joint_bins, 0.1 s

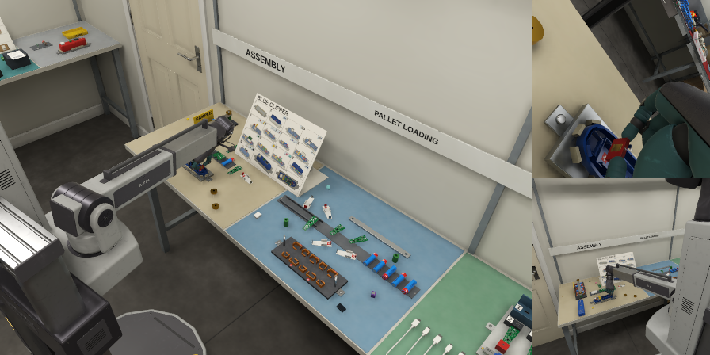R joints -6 80 240 28 -108 -165, 666 149 858, 11 32 -94, -97 24 -3, 3, tips 18 30 104, 18 65 104, 7 33 70, -8 29 64, -17 31 57. Torso joints 682. Base. Camera -373 -975 2065, 61 45 -65, 59 -81 -1

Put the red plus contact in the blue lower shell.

128 127 129 128 128 125 0 128 128 128 128 128 128 128 128 128 128 128 128 128 128 128 128 128 128 128
